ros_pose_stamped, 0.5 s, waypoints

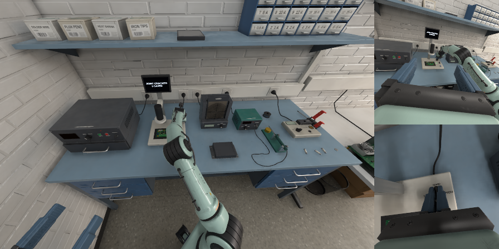R 512 -534 57, 43 -39 -81, -70 -71 -3, 9. L 235 68 354, 49 -87 -7, -87 -49 -1, 94. Camera 10 -61 703, 47 -53 -70, -75 -66 0
right_pose: {position: {x: 0.5120, y: -0.5337, z: 0.0567}, orientation: {x: 0.879, y: -0.366, z: 0.287, w: 0.103}}
right_gripper: {position: 0.0088}
left_pose: {position: {x: 0.2349, y: 0.0683, z: 0.3543}, orientation: {x: 0.630, y: -0.371, z: 0.591, w: 0.341}}
left_gripper: {position: 0.0940}

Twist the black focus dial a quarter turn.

right_pose: {position: {x: 0.5095, y: -0.5337, z: 0.0667}, orientation: {x: 0.878, y: -0.369, z: 0.291, w: 0.095}}
right_gripper: {position: 0.0358}
left_pose: {position: {x: 0.2348, y: 0.0682, z: 0.3543}, orientation: {x: 0.630, y: -0.371, z: 0.591, w: 0.341}}
